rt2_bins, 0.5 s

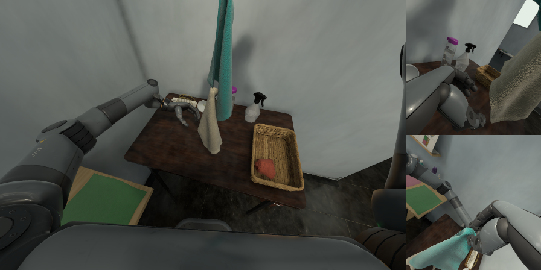R 505 -26 1336, 0 3 -100, 8 100 3, 0, tips 17 42 122, 24 57 124, 6 57 123, -13 53 121. L 574 78 874, -65 -59 -48, -67 74 -1, 47, tips 16 -15 123, 26 -78 124, 6 -79 124, -15 -79 121. Base. Head 3 53. Camera 125 4 1357, 60 3 -80, 5 -100 0

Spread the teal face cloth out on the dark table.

0 104 133 150 139 127 118 255 128 128 128 128 128 128 128 128 128 128 128 128 108 113 132 118 138 88 132 128 127 128 128 128 128 128 127 128 128 128 128 128 128 128 128 128
